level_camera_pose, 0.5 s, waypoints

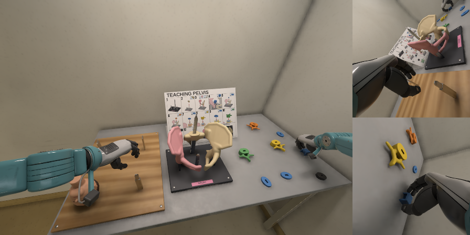R 681 521 444, 47 88 2, -4 0 100, 36, tips 15 21 124, 24 72 125, 7 72 125. L -168 384 285, 5 95 32, -56 29 -77, 32, tips 15 -23 125, 23 -70 126, 7 -70 125. Base. Head -10 35. Camera 534, 0 57 82, 100 0 0
R670630361547588502496500600036t500500500i500500500m500500500 L458596321505595532444529423032t500500500i500500500m500500500 B500500500 E500500

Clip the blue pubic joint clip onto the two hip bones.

R670631361547588503495499600021t500508500i500491500m500493500 L458596321505595532444529423031m500499500
